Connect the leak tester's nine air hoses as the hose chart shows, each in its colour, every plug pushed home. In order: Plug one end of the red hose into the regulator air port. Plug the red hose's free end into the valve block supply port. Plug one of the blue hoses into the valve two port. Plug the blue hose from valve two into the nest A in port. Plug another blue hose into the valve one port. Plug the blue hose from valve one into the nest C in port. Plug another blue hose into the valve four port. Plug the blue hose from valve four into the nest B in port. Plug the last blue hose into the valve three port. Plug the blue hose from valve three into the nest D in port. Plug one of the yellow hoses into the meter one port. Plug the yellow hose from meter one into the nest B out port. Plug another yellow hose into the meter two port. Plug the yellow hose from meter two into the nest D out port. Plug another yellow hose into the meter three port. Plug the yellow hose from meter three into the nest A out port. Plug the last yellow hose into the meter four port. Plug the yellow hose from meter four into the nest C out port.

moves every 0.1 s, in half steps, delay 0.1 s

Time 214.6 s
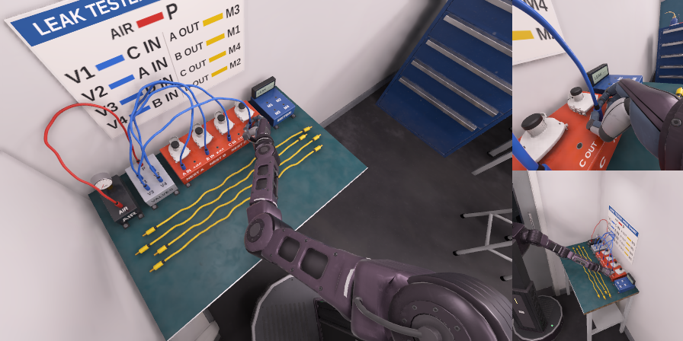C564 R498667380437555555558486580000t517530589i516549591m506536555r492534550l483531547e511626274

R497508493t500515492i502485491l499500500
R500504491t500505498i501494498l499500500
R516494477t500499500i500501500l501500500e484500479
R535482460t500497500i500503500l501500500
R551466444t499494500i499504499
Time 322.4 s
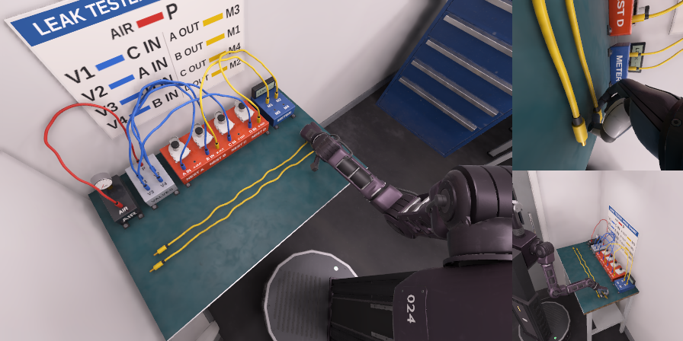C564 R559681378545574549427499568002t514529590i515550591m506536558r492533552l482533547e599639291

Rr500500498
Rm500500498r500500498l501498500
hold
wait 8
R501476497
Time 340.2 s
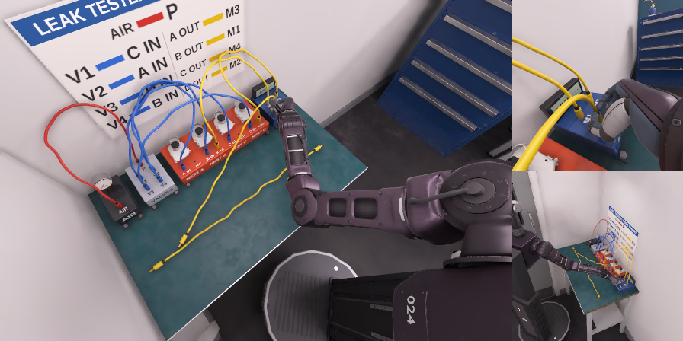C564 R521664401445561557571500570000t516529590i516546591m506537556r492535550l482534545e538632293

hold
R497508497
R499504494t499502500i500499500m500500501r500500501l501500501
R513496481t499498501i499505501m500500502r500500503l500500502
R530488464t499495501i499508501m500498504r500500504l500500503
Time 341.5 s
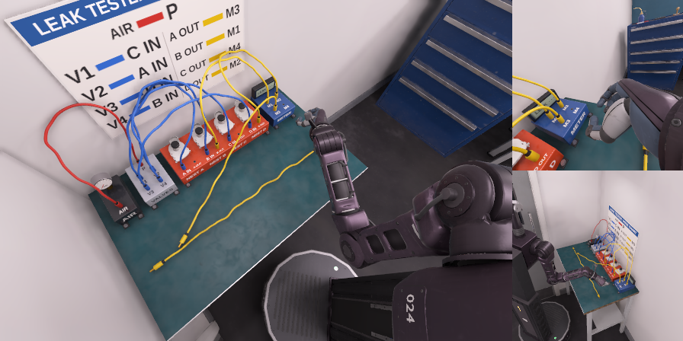C564 R543650375445562556571500570010t515523591i515555592m505536562r491534555l481534549e569644273

R518492476e539500489
Rl501499500
hold
Rl500500501
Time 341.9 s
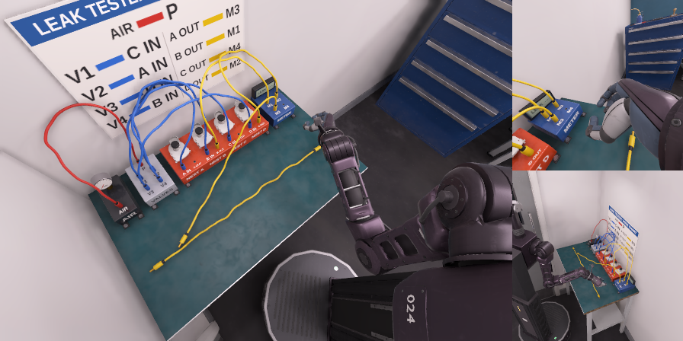C564 R547649371445561556571500570010t515523591i515555592m505536562r491534555l482533550e579645270

R499498498
hold
R495498498
R479498497501494502500
R447496494502484504500
R411490488502472505500
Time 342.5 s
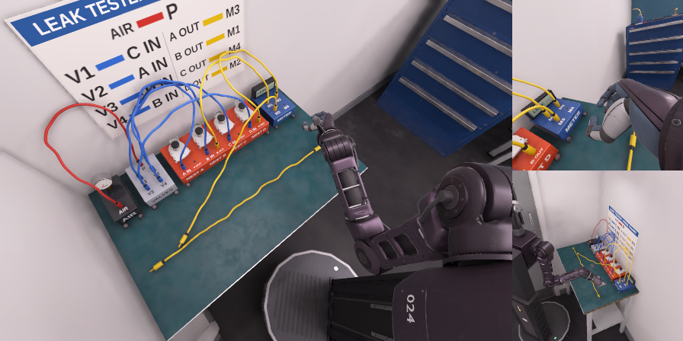C564 R545649371443561555570500571010t515523591i515555592m505536562r491534555l482533550e578645270

R376482480502462510500
R343474464505450511500
R318464444508440512500
R303454421510432513500
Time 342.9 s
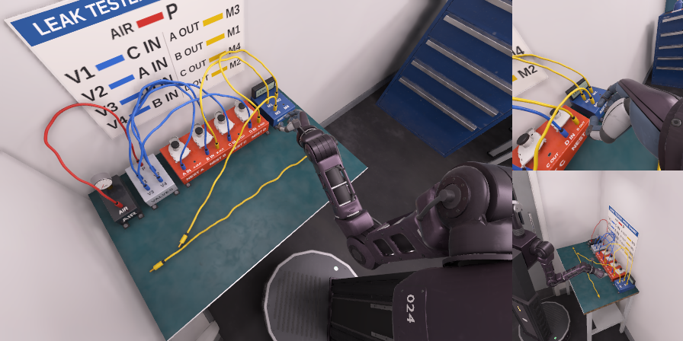C564 R520645367427556539549502587010t515523591i515555592m505536562r491534555l482533550e573645274

R295444394513424514500
R300438365517420514500
R313436337521416512500
R336444320522416510500
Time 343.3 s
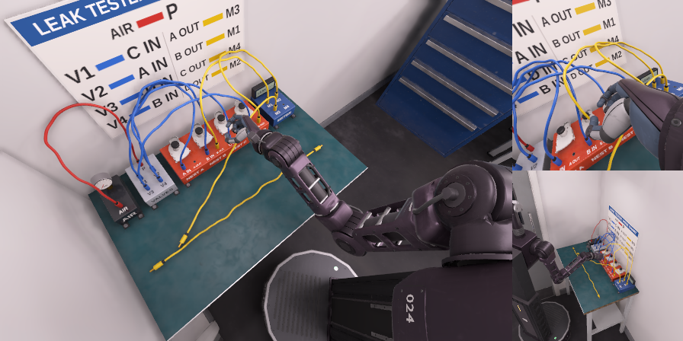C564 R477634345412547501499495600010t515523591i515555592m505536562r491534555l482533550e564643282

R365468315521418502500e459478565
R397502327519424489500e461472577
R428534344519430480500e461466579
R458560370521438473500e464462576
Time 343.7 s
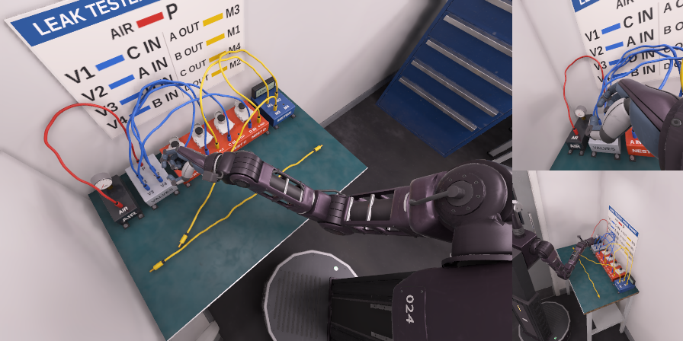C564 R447628306423550460445481582010t515523591i515555592m505536562r491534555l482533550e554639293

R483578396523444468500e469460571
R504590428524452467500e474458567
R520596458524460465500e478458563
R530594484524470465500e484460556
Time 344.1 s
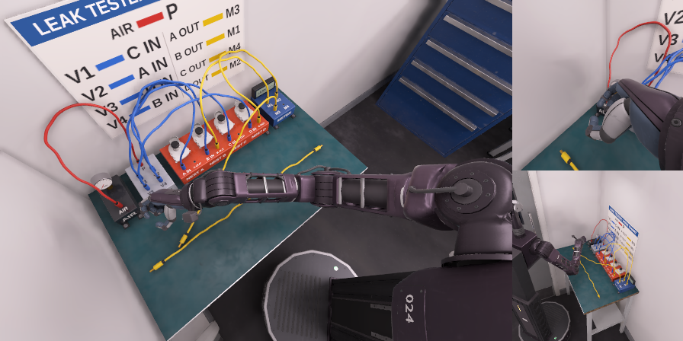C564 R444646282460574445413488547010t515523591i515555592m505536562r491534555l482533550e547629310

R537588505523478468500e487462548
R537578518520482471500e490466542
R534564526515488475500e493472534
R530548526513492481500e496478526
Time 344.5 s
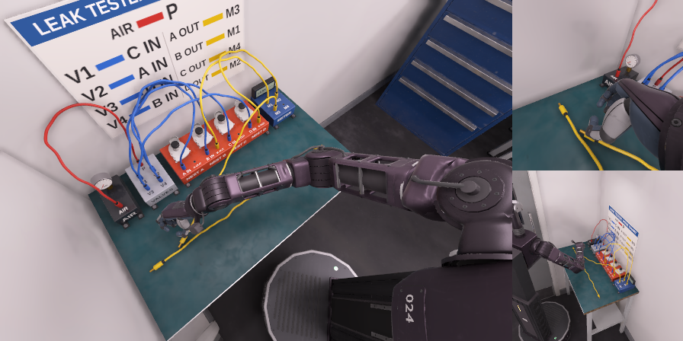C564 R451663283484586452406500533010t515523591i515555592m505536562r491534555l482533550e545624317

R523532520509494487500e497482517
R515518513505496491500
hold
R502500499502500499500
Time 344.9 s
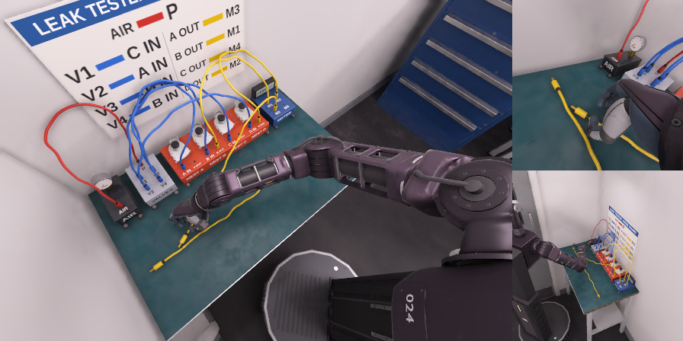C564 R456671288495590457405508529010t515523591i515555592m505536562r491534555l482533550e544620321

hold
hold
R494518481
R487536466500498500500
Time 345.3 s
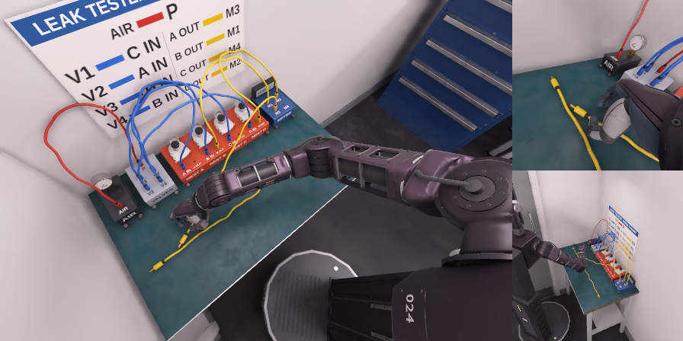C564 R456671288495591458405509529010t515523591i515555592m505536562r491534555l482533550e544621319

R487546466
R490544478
R498530490
hold
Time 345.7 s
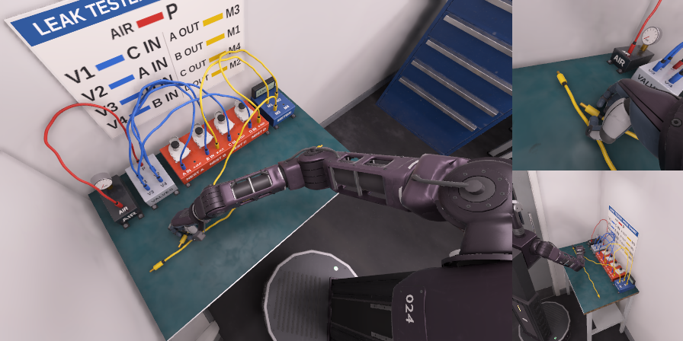C564 R453680283496591458404509528010t515523591i515555592m505536562r491534555l482533550e541624314

hold
R501502497t499500500
Rt499505500i500495500
R501504497
Ri501495500
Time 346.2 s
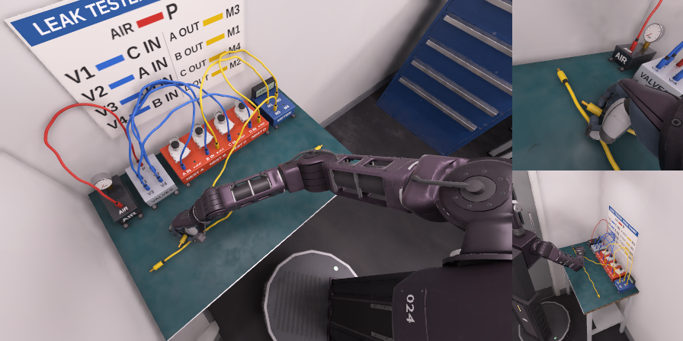C564 R453681283496591458405509528010t515524590i515555592m505536562r491534555l482533550e541624313

R499504498t500499500i501495500
Ri501495500
Ri500495500
hold
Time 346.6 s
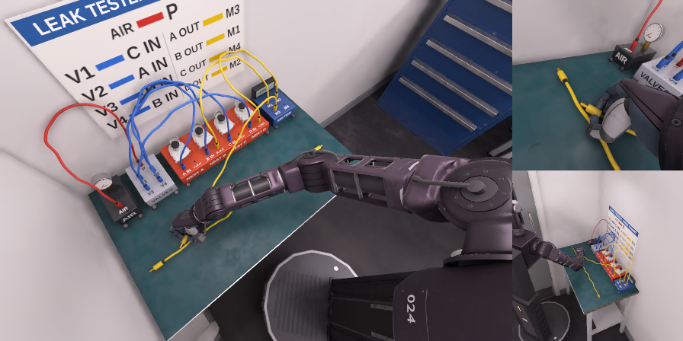C564 R453681283496591458404509528006t515524590i516549592m505536562r491534555l482533550e541624313

Rt500509497i501492495m500500499r500500499l500500499
Rt501518492i503485489m500500498r500500497l501500498
Rt503524487i505480484m500500497
Rl501500498
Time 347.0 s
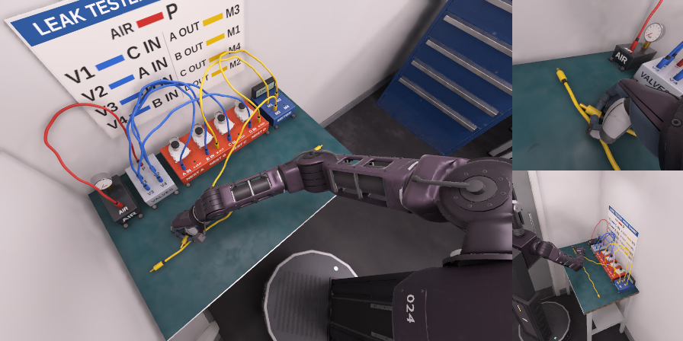C564 R453681283496591458404509528003t515525590i516545591m505536561r491534555l482533549e541624313

Rt503523487m500500497r500500498l501500498
Rr500500498
Rt503523486i505480484m500500497r500500498l500500498
Rt503523486r500500498l500500498
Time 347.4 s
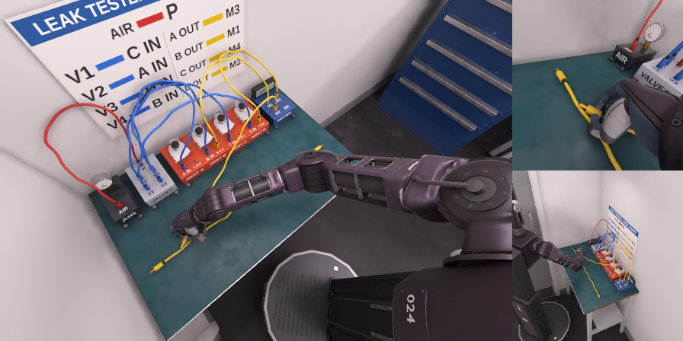C564 R453681283496591458404509528002t515527590i516546591m505536557r492533552l483533547e541624313

hold
Rt503523486i505479483m500500498r500500498l500501498
hold
hold
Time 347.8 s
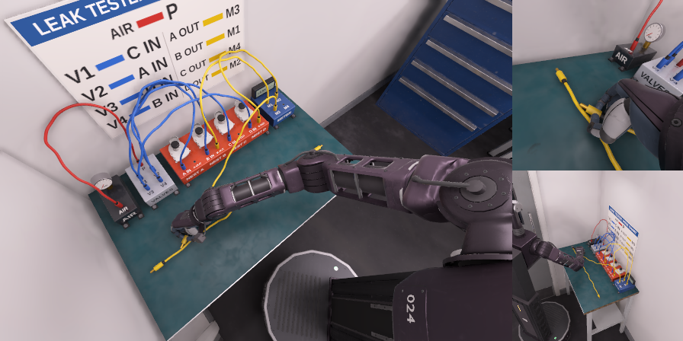C564 R453681283496591458405509528001t515527590i516546592m505536555r492533550l482534545e541624313

Rm500501499r500501499l502497502
hold
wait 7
R500474500502498499500
R502444504504496500500
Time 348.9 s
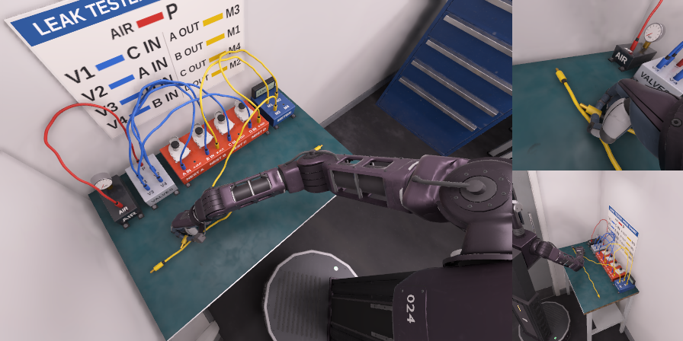C564 R453681283496591458404509528002t515527590i516546592m505537553r492534549l483531546e541624314

R507422515513488500500
R512416527522482501500
R514418535528478503500
R515424537529474502500
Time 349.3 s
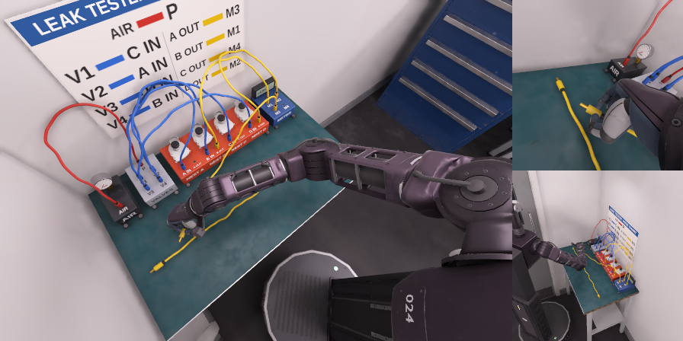C564 R455667286498594466403506522002t515527590i516546592m505537553r492534549l483531546e541619320

R517430536529474502500
R516432535529476502500e499452542
R516434535529476502500
R517436536529476502500
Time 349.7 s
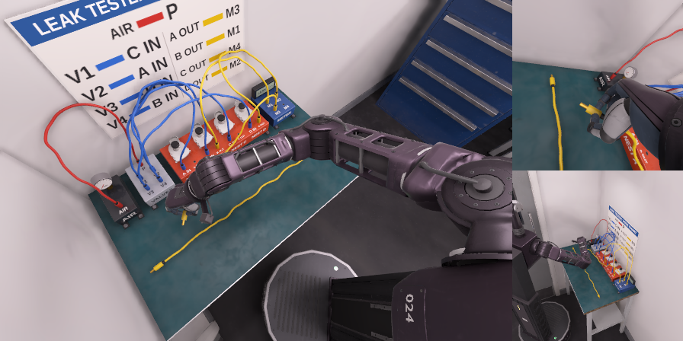C564 R458653295500599487400501505002t515527590i516546592m505537553r492534549l483531546e542610329

R517436536529476502500
R517436538530474504500
R517438538530474504500
R518438540528476505500
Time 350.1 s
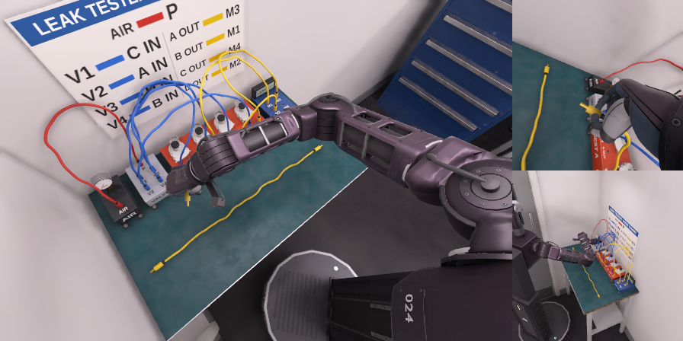C564 R461639304498600509401500487002t515527590i516546592m505537553r492534549l483531546e544601336

R521438541528476505500
R522438543527476507500
R521438545528476509500
R522440547527476510500
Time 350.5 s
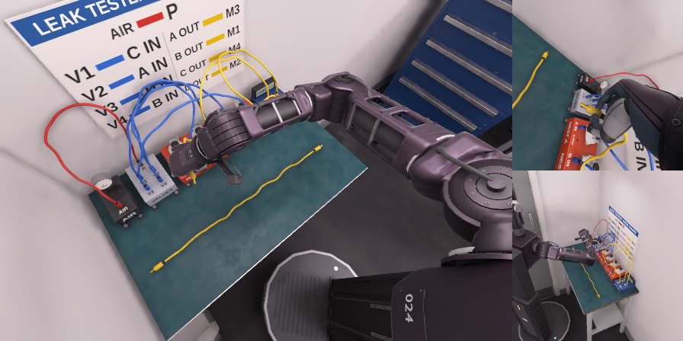C564 R465626314491595529405500469002t515527590i516546592m505537553r492534549l483531546e548592342

R523440551525474511500
R524440553526474513500
R524442553525474515500
R524448553523474516500
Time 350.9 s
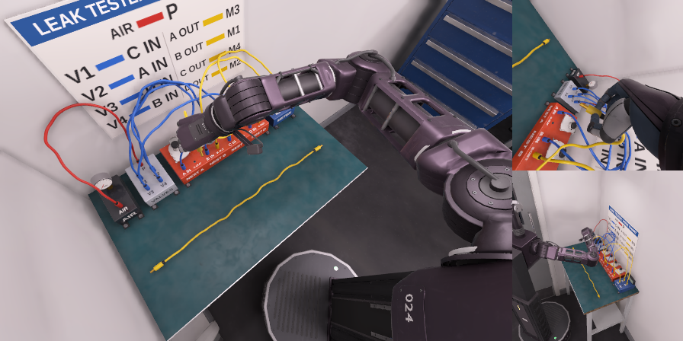C564 R470612327474585545414500450002t515527590i516546592m505537553r492534549l483531546e562581349

R521462550523474516500
R515480546523474516500
R503518536520474515500
R492554521518476516500
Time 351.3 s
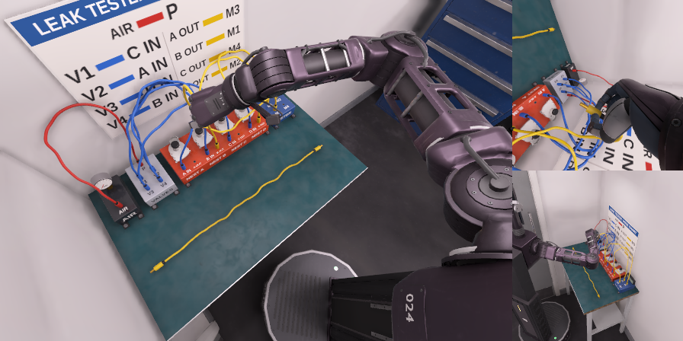C564 R473605337457575551423500436002t515527590i516546592m505537553r492534549l483531546e571576351

R480584505515480513500
R474602492509484511500
R473608488507488510500
R471608489507490510500
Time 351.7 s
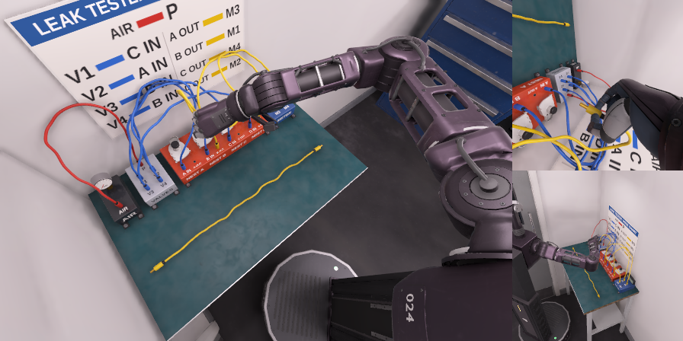C564 R468623339442564550435500424002t515527590i516546592m505537553r492534549l483531546e571583350

R468606493507490510500
R464606499509490509500
R458598510509494509500
R454590519508496512500
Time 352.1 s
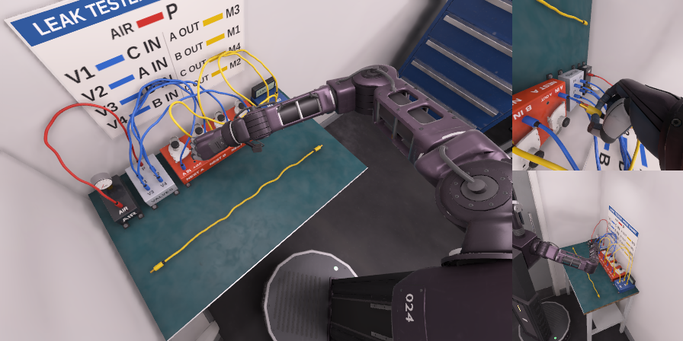C564 R461645339434557549441500420002t514527590i516546592m505537553r492534549l483531546e563597344

R459570521507498510500
R467550519506500508500
R482526513
R494508505
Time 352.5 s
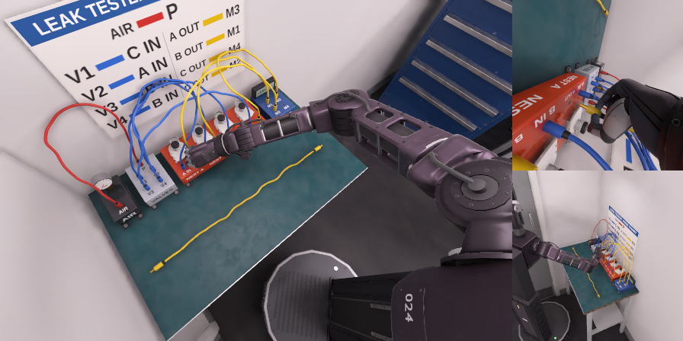C564 R453658343430551550442500419002t514527590i516546592m505537553r492534549l483531546e556604339

hold
hold
hold
hold
hold
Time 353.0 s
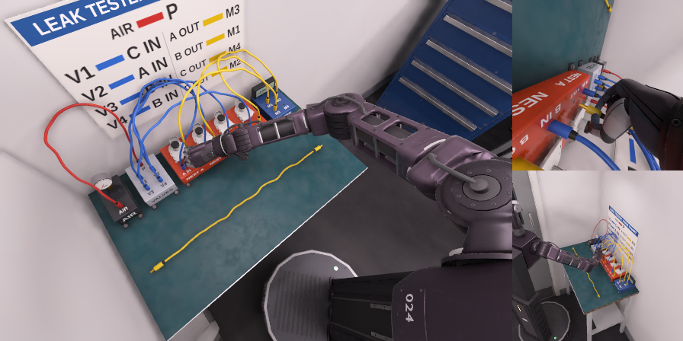C564 R452659344430550551442500419002t514527590i516546592m505537553r492534549l483531546e554604339

hold
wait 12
R502502495505500506500
R503506492508500514500
R505510491510500517500
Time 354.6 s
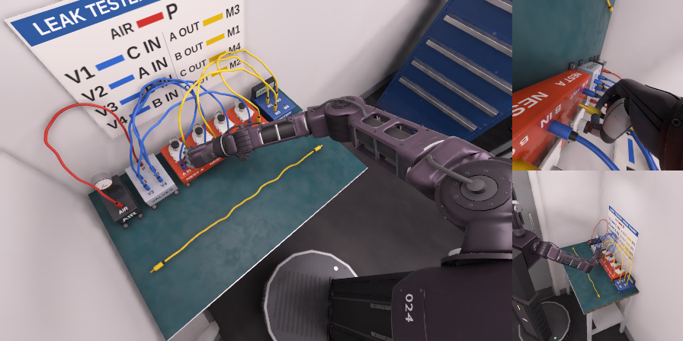C564 R452660343428547552442500419002t514527590i516546592m505537553r492534549l483531546e555606338

R504508494512500517500
R503506497
R501506497
R501508497501500502500
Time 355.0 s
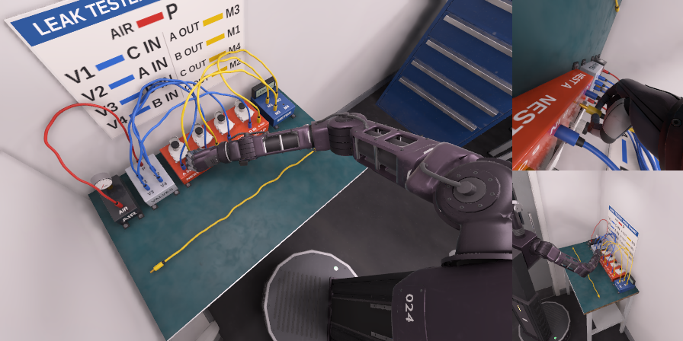C564 R453661343424537554442499419002t514527590i516546592m505537553r492534549l483531546e558614333

R501512497
R501510497
R501506497
hold
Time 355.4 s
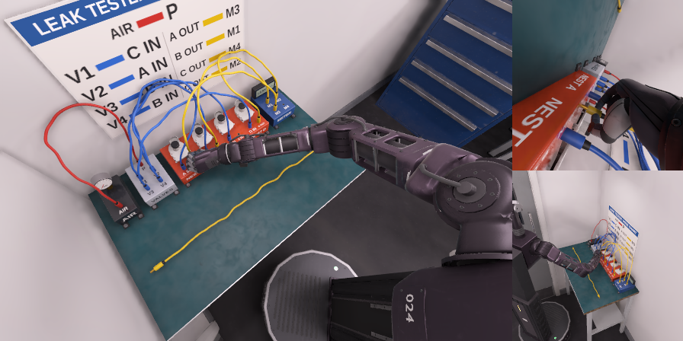C564 R453663343424536554442499419002t514527590i516546592m505537553r492534549l483531546e558616332

hold
hold
hold
R502504499493500494500
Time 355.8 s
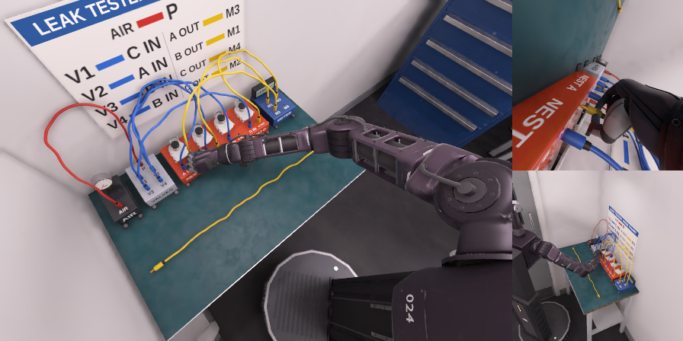C564 R453663342424536554442499419002t514527590i516546592m505537553r492534549l483531546e558616332

R502508499487500491500
R502512499482500489500
R503514501477500493500
R503514501479500498500
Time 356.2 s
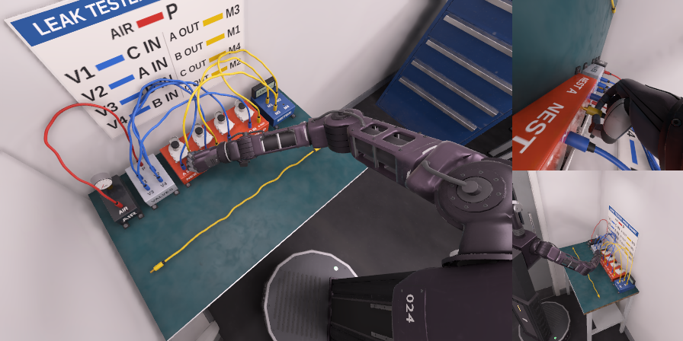C564 R453664343426545550442494419002t513528590i516546592m505537553r492534549l483531546e556612334

R504516500488498503500
R502520499495500509500
R502526499501502513500
R502526499502502510500
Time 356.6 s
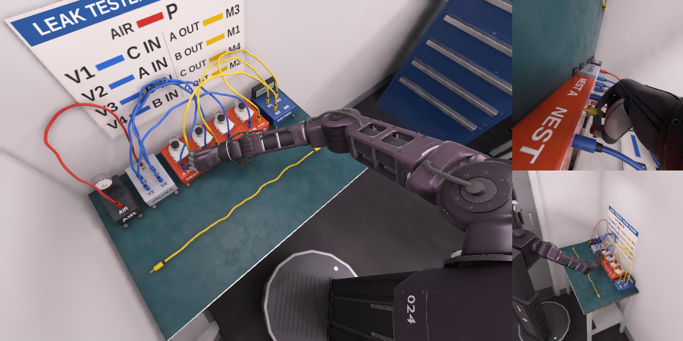C564 R453665343423545546443484420001t510528590i516546592m505537553r492534549l483531546e554612334

R503524501
hold
R501516502
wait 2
R500510500t505495501i500500496m500498507r500500507l499501503
R502506499502500495500t506494501i498512498
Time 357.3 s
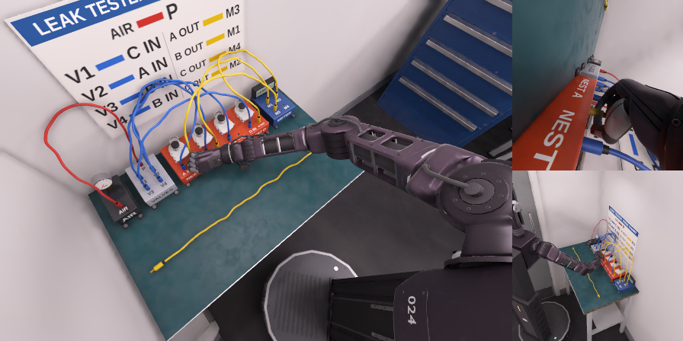C564 R453666343422541547443483420001t510528590i516546592m505537553r492534549l483531546e554615331

R511504495507500490500t507493501i499514498m500500505
R524494485512502488500i498513500m500500502r500500502
R543478465513506485500t501499500i500503501m500501503l500501501
R559464451511510486500t499500500i500497501
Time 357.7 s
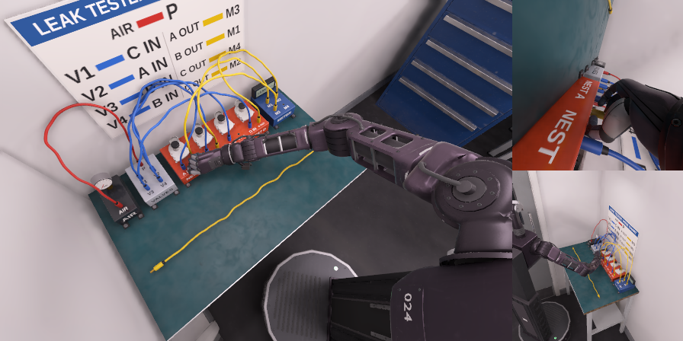C564 R455667342425544549441490420013t517522590i514559590m505536560r492534555l482532549e559615333

R571452448505518491500t498502500
R576448459498526496500i500497501
R582450482496534500500t498501500
R581458500494538501500
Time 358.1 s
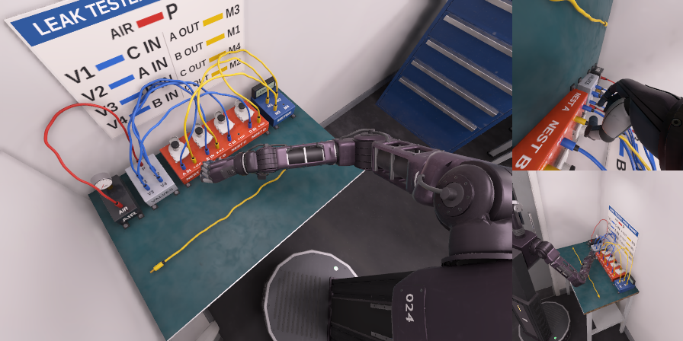C564 R470658332435548559432497427011t515523591i514556591m505536562r492534555l482533550e578625326

R581466514492540502500i500499500
R577472520492540502500
R574478521492538502500
R570484523491538500500
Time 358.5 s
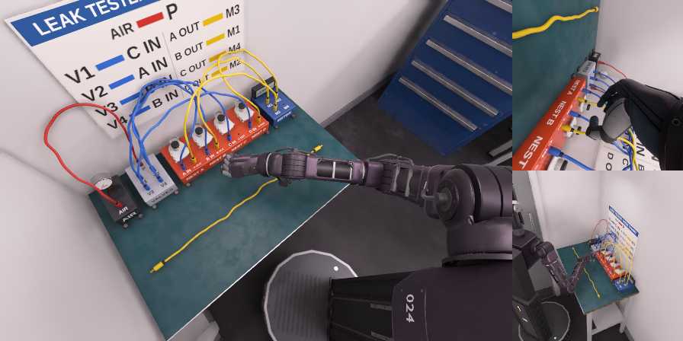C564 R490650336455552573413493451010t514523591i514556592m505536563r492534555l482533550e596633309

R565490523491538500500
R563494522492538502500
R560498521492538502500
R558502522491538500500
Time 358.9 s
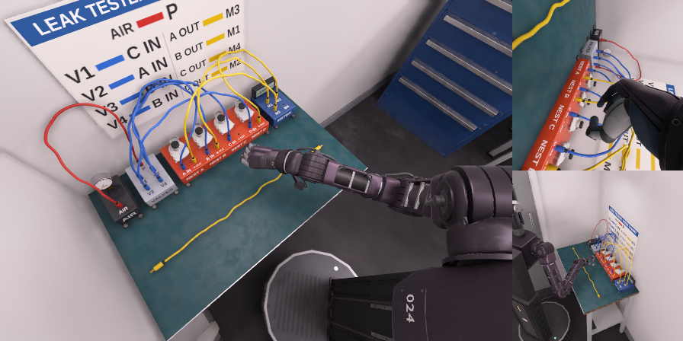C564 R504648341473556578404491474010t514523590i514556592m505536563r492534555l482533550e601636300

R556504521491538500500
R556506521491536500500
R556510521491538500500e507502473
R554510522494538501500e515494493
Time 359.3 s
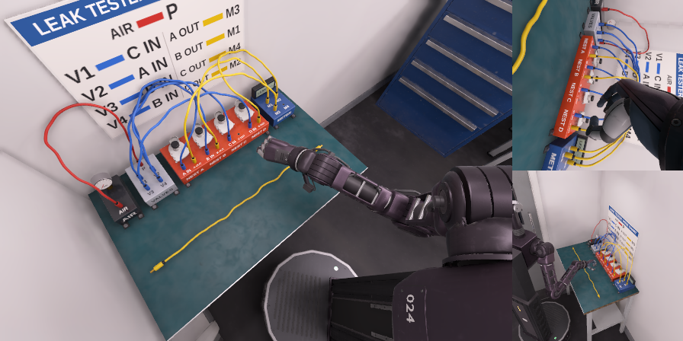C564 R517649346495561579400491501010t514523590i514556592m505536563r492534555l482533550e603638289

R552510522494538501500e513494499
R555512523491536500500e509496500
R555514523491536500500e507498501
R553516524493536499500e502500495
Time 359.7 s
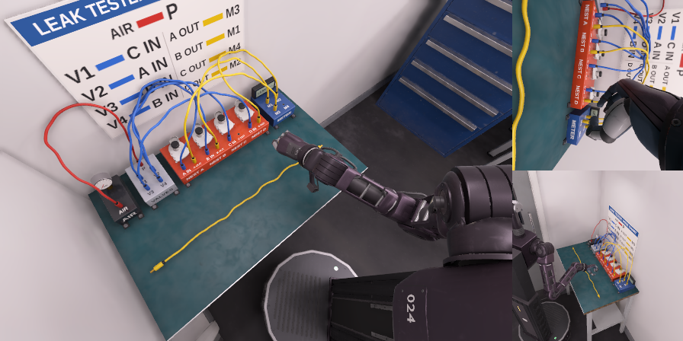C564 R530651351516566573404491528010t514523590i514556592m505536563r492534555l482533550e606637288

R555518523493538499500e503498503
R555518523493538499500e502498505
R556524525493536499500
R556530525491536500500
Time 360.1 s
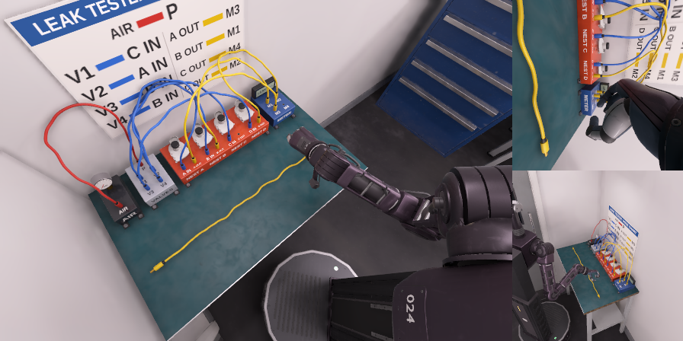C564 R543655356534570563415494553010t514523590i514556592m505536563r492534555l482533550e607637289

R555544523491536500500
R552554522493536499500
R543554518495530498500
R532544512495520498500
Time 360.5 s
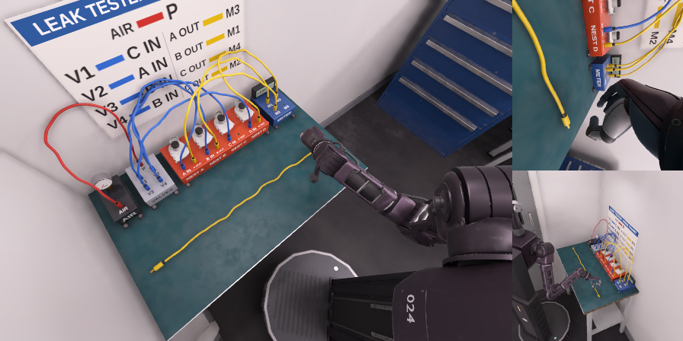C564 R557666362550574545435498576010t514523590i514556592m505536563r492534555l482533550e604639285

R516526506497510499500
R505510502500504500500
hold
hold
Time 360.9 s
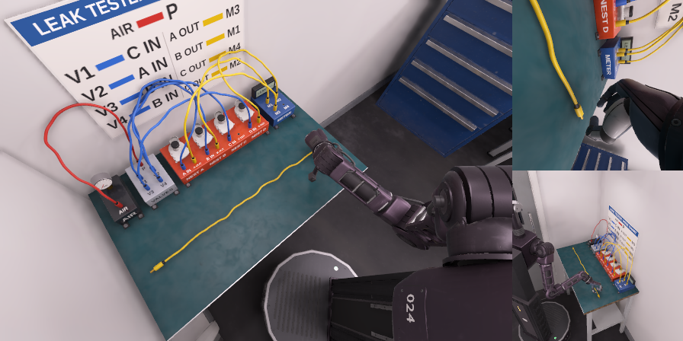C564 R560671363554574540440500580010t514523590i514556592m505536563r492534555l482533550e603639284

hold
hold
hold
R497500499
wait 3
R501518502
R502540505e510494513
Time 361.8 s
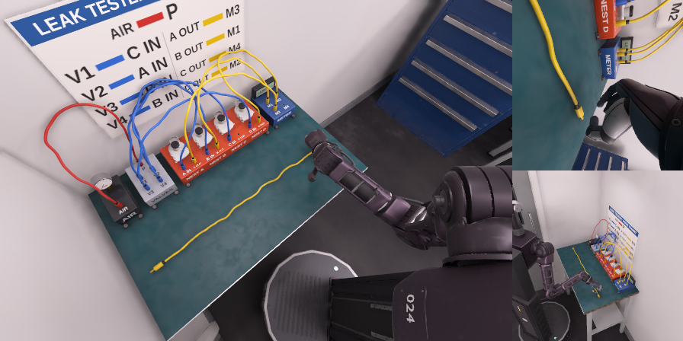C564 R560671363553574540440500580010t514523590i514556592m505536563r492534555l482533550e603639284

R502548505500498500500e515488524
R502542504e515488524
R500526500e507494516
Re503498507
